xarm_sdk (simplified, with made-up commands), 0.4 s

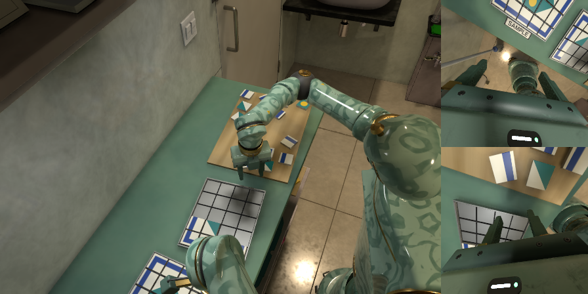R 482 -197 916, 0 0 -100, -94 -34 0, 52. L 477 250 1087, 1 0 -100, 1 -100 0, 110. Base. Camera 391 454 1801, 17 -64 -75, -98 -18 -8
right.set_servo_cartesian([481.5, -197.0, 916.2, -179.7, 0.0, -70.3])
right.set_gripper_position(402)
left.set_servo_cartesian([476.7, 250.2, 1087.1, 179.8, -0.6, 0.6])
left.set_gripper_position(850)
base.move(0.0, 0.0, 0.0)

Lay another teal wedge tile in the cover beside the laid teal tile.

right.set_servo_cartesian([453.3, -247.9, 908.8, -180.1, -0.1, -87.7])
